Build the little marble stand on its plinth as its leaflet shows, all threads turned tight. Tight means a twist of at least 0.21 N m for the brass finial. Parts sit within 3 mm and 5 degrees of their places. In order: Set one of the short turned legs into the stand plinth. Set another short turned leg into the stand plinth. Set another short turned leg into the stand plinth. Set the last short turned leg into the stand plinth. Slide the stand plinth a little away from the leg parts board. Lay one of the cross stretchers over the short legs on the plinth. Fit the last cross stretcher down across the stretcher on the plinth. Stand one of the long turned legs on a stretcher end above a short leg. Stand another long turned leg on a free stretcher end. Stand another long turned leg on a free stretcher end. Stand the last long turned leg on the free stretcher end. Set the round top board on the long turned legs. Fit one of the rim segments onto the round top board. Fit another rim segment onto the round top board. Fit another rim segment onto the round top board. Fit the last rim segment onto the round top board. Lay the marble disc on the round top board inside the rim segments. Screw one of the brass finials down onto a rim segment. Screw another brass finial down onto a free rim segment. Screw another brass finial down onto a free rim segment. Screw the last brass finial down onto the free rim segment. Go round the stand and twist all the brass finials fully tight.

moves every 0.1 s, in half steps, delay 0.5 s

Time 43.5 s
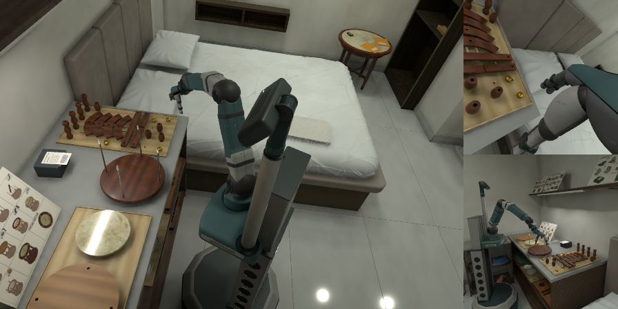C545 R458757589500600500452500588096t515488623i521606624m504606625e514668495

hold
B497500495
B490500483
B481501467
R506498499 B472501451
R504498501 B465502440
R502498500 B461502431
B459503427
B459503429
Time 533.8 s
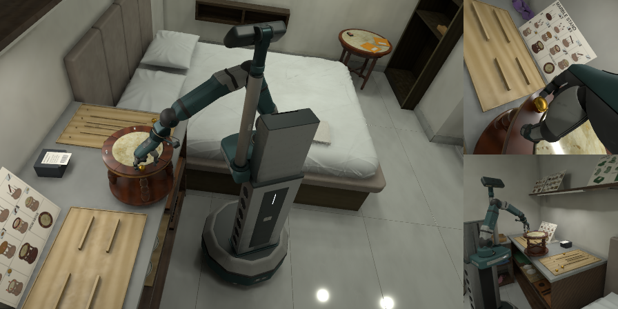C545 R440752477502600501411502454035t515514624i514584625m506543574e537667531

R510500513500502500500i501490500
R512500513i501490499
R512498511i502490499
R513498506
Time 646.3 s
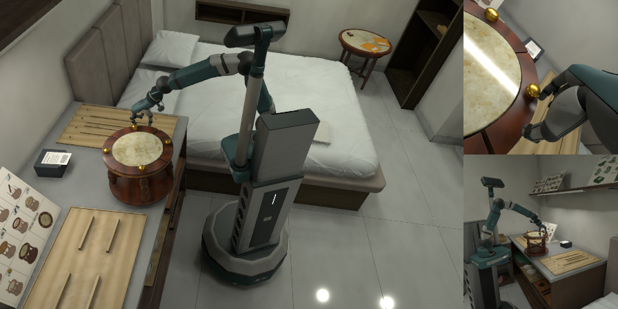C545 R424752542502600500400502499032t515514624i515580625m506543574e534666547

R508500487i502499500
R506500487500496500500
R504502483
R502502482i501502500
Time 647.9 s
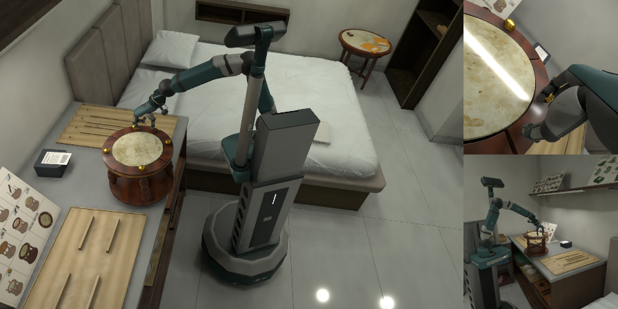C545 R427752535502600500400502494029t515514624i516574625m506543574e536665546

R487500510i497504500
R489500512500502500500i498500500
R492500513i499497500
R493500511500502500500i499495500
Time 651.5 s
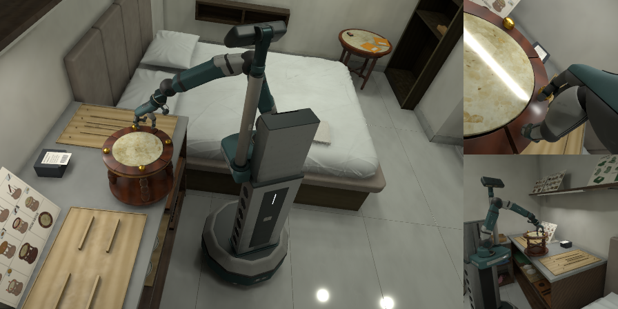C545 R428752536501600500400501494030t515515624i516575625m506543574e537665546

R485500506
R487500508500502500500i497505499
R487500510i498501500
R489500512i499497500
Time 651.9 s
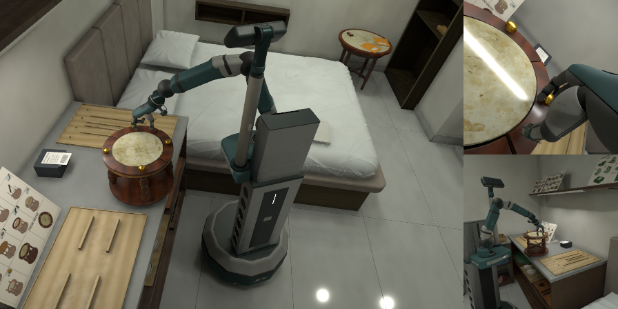C545 R425752534501600500400502493032t515514624i517581626m506543574e535666545

R491500511500502500500i499495500
R494500513i500493500
R496500513500502500500i500493500
R498498512500504500500i500492500
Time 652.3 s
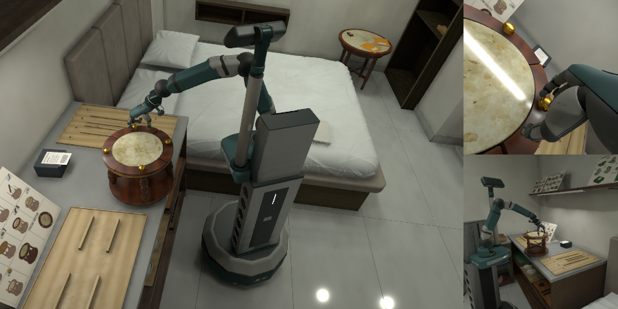C545 R423752534502600500400502493037t515514624i514589625m506543574e532667546

R500500514i500492500
R502500516i500491500
R506500515500502500500i500491500
R508500515500504500500i501490499
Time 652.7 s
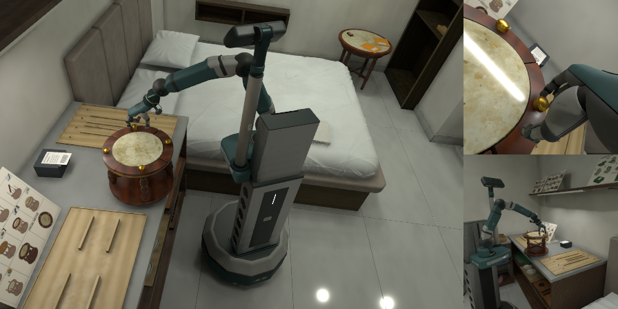C545 R421752536502600500400502494035t515514624i514586625m506543574e531668546

R510500513
R512498511i501490499
R513498508i501491500
R515498506500502500500i502491500
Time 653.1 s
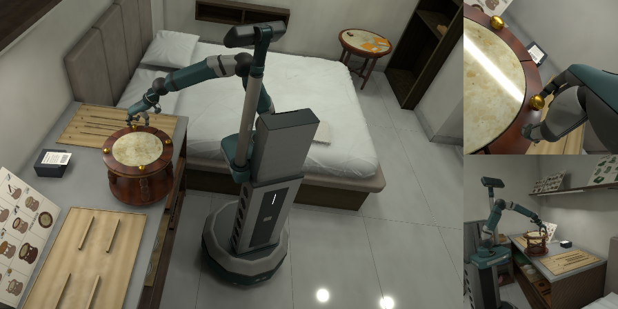C545 R420752538502600500400502496034t515514624i514583625m506543574e531668547

R514500502
R514500500i502495500
R512500498i501499500
R512498496i501501500
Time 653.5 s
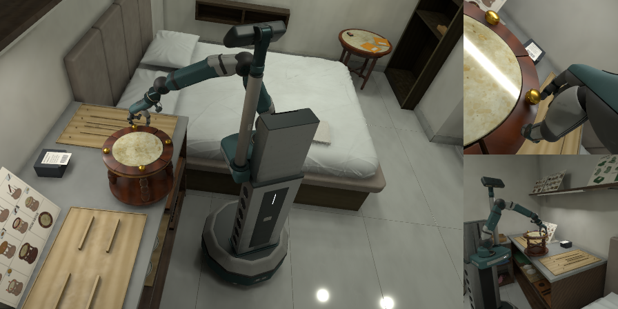C545 R422752541502600500400502498032t515514624i514580625m506543574e532667547

R511500494500498500500i500503500
R511500494i500504500
R509500493i500504500
R509500491500498500500i500504500
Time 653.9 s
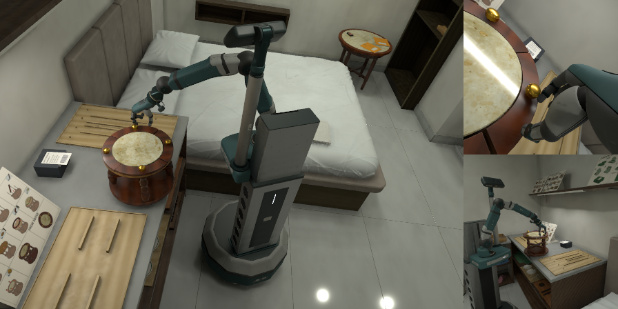C545 R425752542502600500400502499028t515514624i516573625m506543574e535666547

R507500489i500504500
R504500487500498500500i500504500
R502500484500496500500i500504501
R502500482
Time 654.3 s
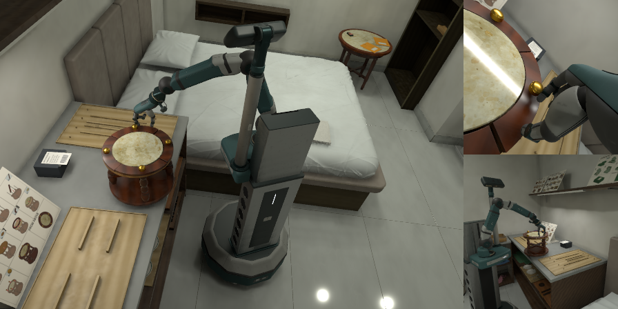C545 R427752541502600500400502498030t515514624i516575625m506543574e537665547

R498500482500496500500i501505501
R496500484i501506500
R494500485
R492500485500498500500i501507500
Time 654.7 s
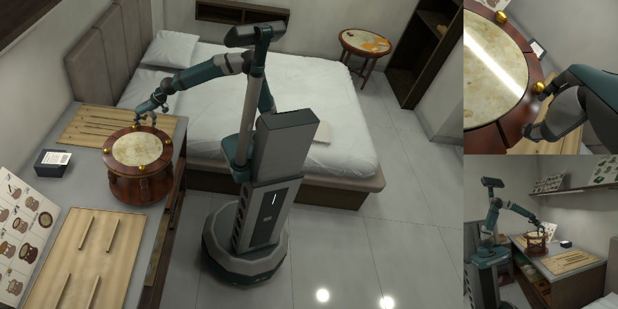C545 R428752540502600500400502497031t515515624i515577625m506543574e538665547

R490502487500496500500i500508500
R490500487i500510500
R492500487500498500500
R493498491500498500500i499511500
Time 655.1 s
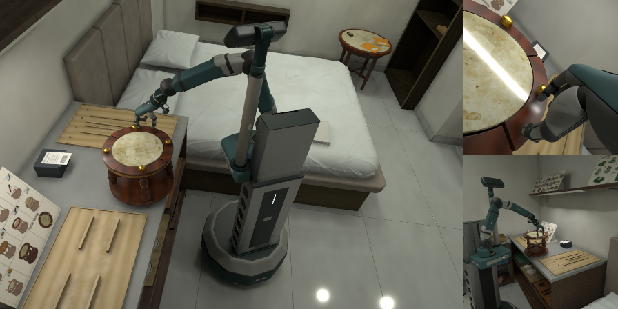C545 R428752537501600500400501495030t515514624i515576625m506543574e537665546

R495500497
Ri499503500
Ri499500500
Ri499498501
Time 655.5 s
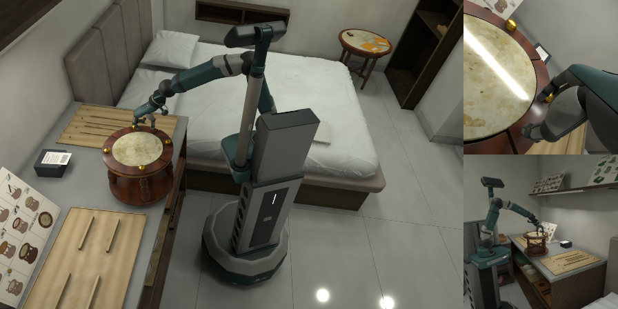C545 R427752534502600500400502493032t515514624i516580625m506543574e536665546

R498500502i499497501
R495500505i499496500
R491500505i499496500
R489500508500502500500i499496499
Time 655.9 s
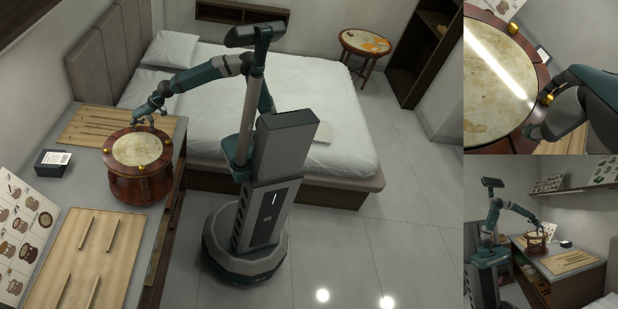C545 R426752533502600500400502492035t515514624i515585625m506543574e536665545

R489500508
R487500510
R487498512500502500500i498501500
R488498514i498504500
R488498518500504500500i497506500
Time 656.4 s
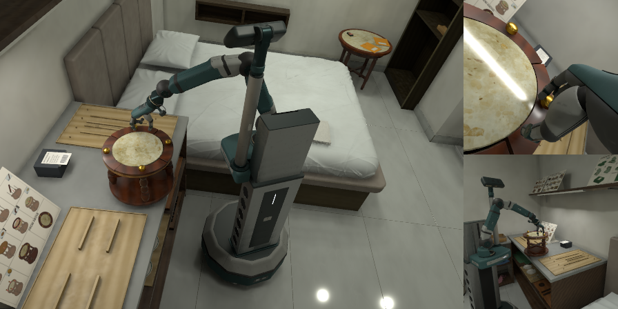C545 R425752533502600500400502492032t515514624i516579626m506543574e534666545

R500500502500500500500i497508500
R504500501i496509500
Ri497507500
R501498506i498505500
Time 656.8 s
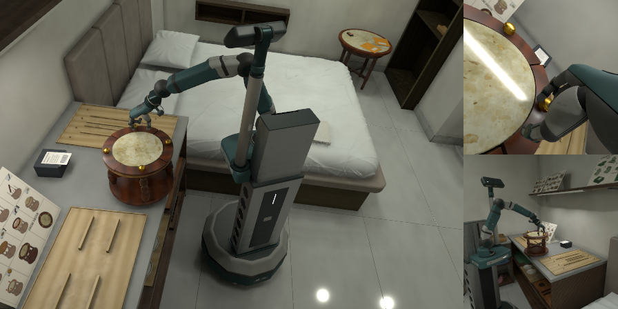C545 R423752533502600500400502493029t515514624i517573625m506543574e532667545

hold
Ri498504500
R499498506498502500500i498503500
R499498504
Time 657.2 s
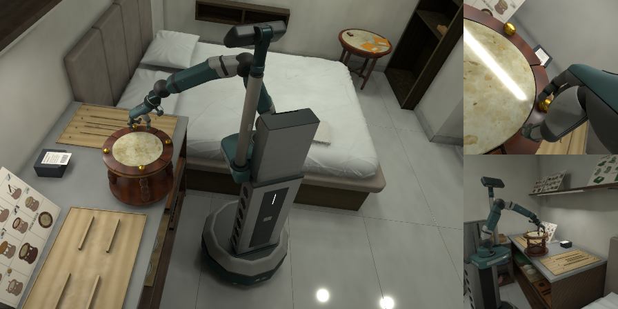C545 R423752533502600500400502492032t515514624i515580625m506543574e532667545

R498498502500500502500
R497498506i499501500
R495498511500502500500
R494498515
R494498517500504500500i499500500
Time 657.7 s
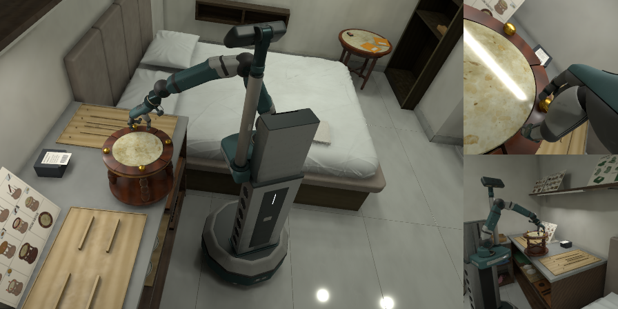C545 R423752533502600500400502493033t515514624i514581625m506543574e533667545

R494498519
R496500517i499497500
R496500519500504500500i499496500
R497500521i498495499
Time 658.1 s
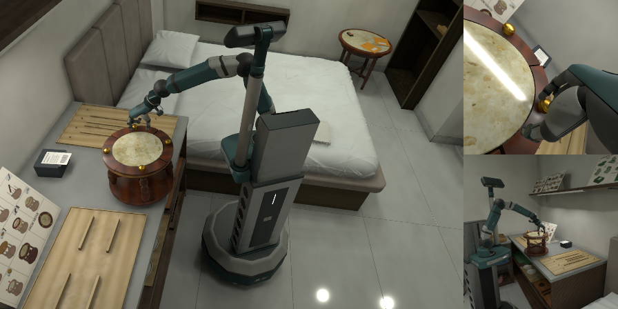C545 R422752534502600500400502493033t515514624i515582626m506543574e532667545

R501500520500504500500i499493499
R504500518i499492499
R506498517500504500500i500491500
R508498515i501491500
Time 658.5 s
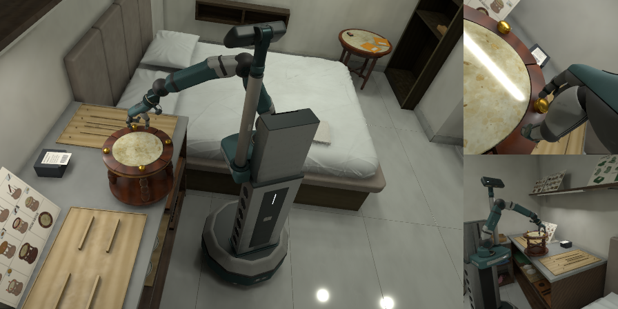C545 R421752536502600500400502494034t515514624i515584626m506543574e531667546

R510500511i501491500
R511500507500502500500i502492500
R513500506
R515500506i502492500
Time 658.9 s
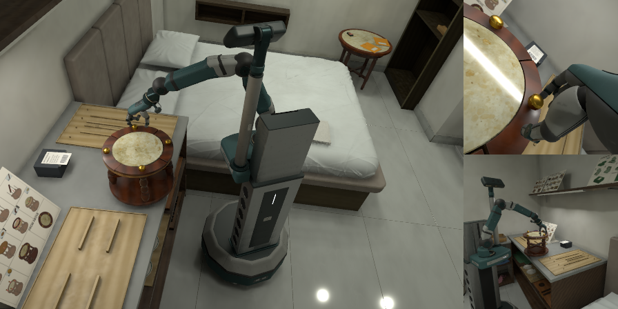C545 R421752539502600500400502496034t515514624i513583625m506543574e531667547

R514500502
R512500498i502495499
R512500498
R512500498i501500500
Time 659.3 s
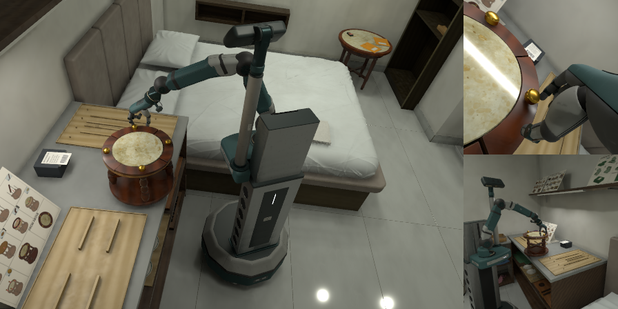C545 R422752541501600500400501498032t515514624i514579625m506543574e533667547

R512500496i501502500
R511500494i500505501
R511500494i500505501
R509498491500498500500i499505501
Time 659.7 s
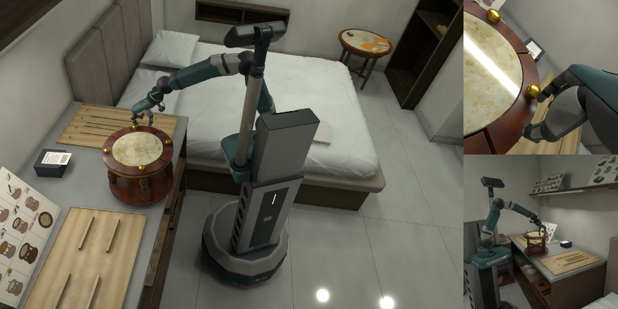C545 R425752542502600500400502498029t515514624i515573625m506543574e535666547

R507500489i499504500
R506500487500496500500i500504500
R504500485
R500498482i501504500
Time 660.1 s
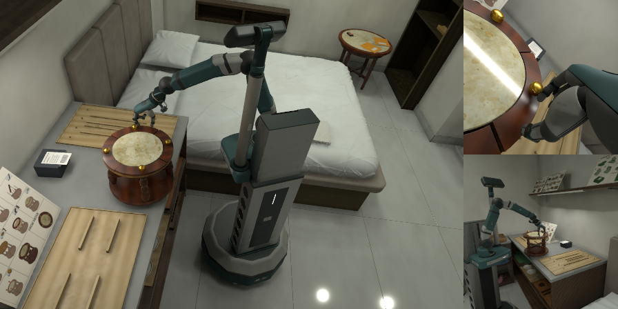C545 R427752541502600500400502498030t515514624i516577625m506543574e537665547

R498500484500498500500
R494500485500496500500
R492500487i501506500
R490500487500498500500i500507500
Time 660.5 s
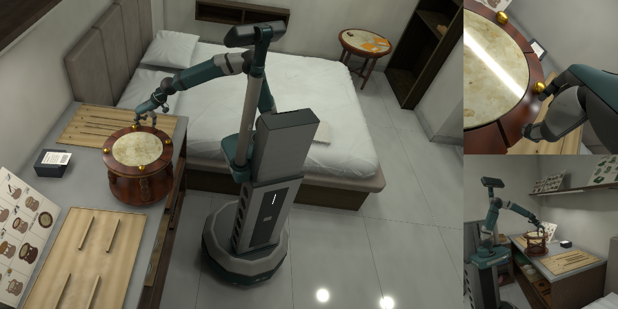C545 R429752539502600500400502496031t515515624i515578625m506543574e538665547

R490500489500498500500
R486500490i500510501
R485500492
R483498494i500513501
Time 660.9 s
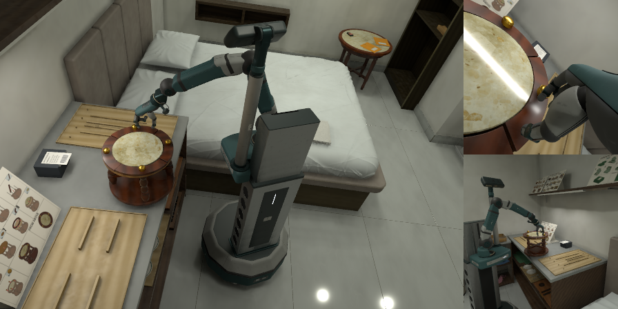C545 R428752537502600500400502495030t515514624i515576625m506543574e537665546

R500500500500500500500i499516500
R502500500i499518500
Ri498518500
hold
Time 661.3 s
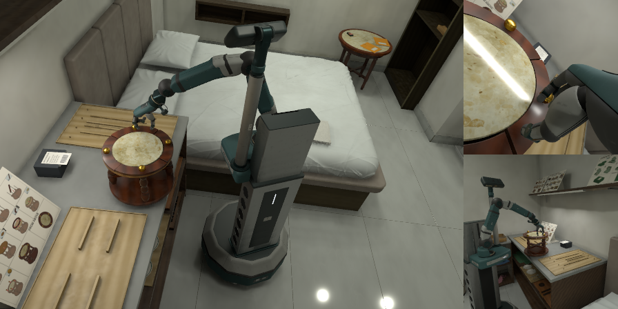C545 R427752535502600500400502494028t515514624i516572625m506543574e536665546

Ri498516499
hold
R494500499500500502500i498517499
R498496498
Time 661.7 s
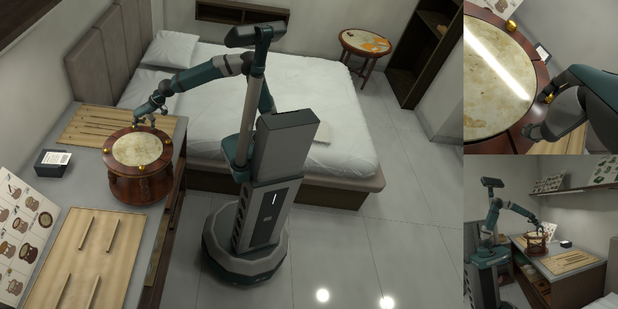C545 R428752535503600500400503494030t515514624i516576625m506543574e536665546

R502490498500498502500i499518499
R502474498i499517499
R502460500
R502450502i499500500
R502450500i501488501
R502462500i501486501
